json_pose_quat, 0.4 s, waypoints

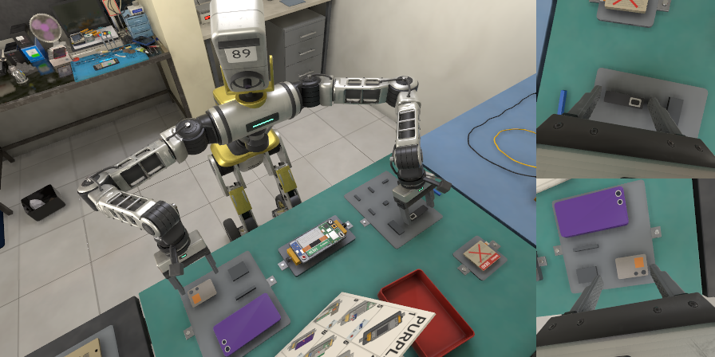R 434 -364 78, 33 4 -94, 10 -99 0, 82. L 551 289 28, 38 20 -90, 5 -98 -19, 81. Base. Camera 766 -285 763, -59 25 -76, 47 88 -7
{"right": {"position": [0.434, -0.364, 0.078], "rotation": [0.009, -0.984, -0.051, -0.169], "gripper": 0.082}, "left": {"position": [0.551, 0.289, 0.028], "rotation": [0.100, -0.975, -0.007, -0.197], "gripper": 0.081}, "base": [0.000, 0.000, 0.000]}

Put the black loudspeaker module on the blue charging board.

{"right": {"position": [0.433, -0.375, 0.071], "rotation": [0.002, -0.986, -0.030, -0.165]}}
